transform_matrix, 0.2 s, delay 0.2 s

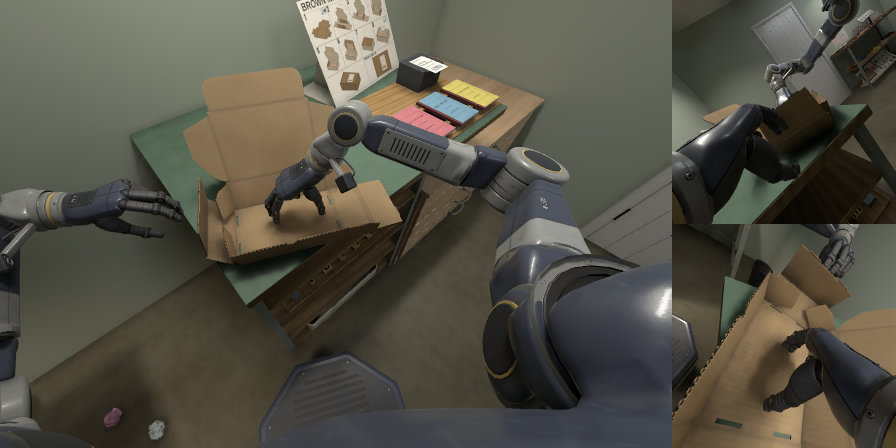R 465 -23 845, 0 0 -100, 7 100 0, 88, tips 15 -5 124, 24 98 125, 7 98 126, -10 40 66, -21 39 59. L 463 236 898, 1 -62 -78, -1 78 -62, 57, tips 15 -11 124, 24 -83 125, 6 -83 125, -10 -40 66, -21 -39 60. Base. Head -14 54. Camera 104 -17 1298, 56 -14 -81, -25 -97 0
right matrix: -0.998 0.067 0.003 0.465 0.067 0.998 0.003 -0.023 -0.003 0.003 -1.000 0.845; gripper: 0.088; thumb: 0.015 -0.005 0.124; index: 0.024 0.098 0.125; middle: 0.007 0.098 0.126; ring: -0.010 0.040 0.066; little: -0.021 0.039 0.059
left matrix: -1.000 -0.013 0.010 0.463 -0.017 0.783 -0.622 0.236 0.000 -0.622 -0.783 0.898; gripper: 0.057; thumb: 0.015 -0.011 0.124; index: 0.024 -0.083 0.125; middle: 0.006 -0.083 0.125; ring: -0.010 -0.040 0.066; little: -0.021 -0.039 0.060
base: 0.000 0.000 0.000
head: -0.251 0.950

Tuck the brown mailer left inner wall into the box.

right matrix: -0.998 0.060 0.004 0.464 0.060 0.998 0.004 -0.022 -0.003 0.004 -1.000 0.823; index: 0.023 0.099 0.126; middle: 0.007 0.099 0.126
left matrix: -0.999 -0.030 0.027 0.455 -0.040 0.713 -0.700 0.210 0.002 -0.701 -0.713 0.893; index: 0.024 -0.082 0.125; little: -0.020 -0.039 0.060
head: -0.248 0.949
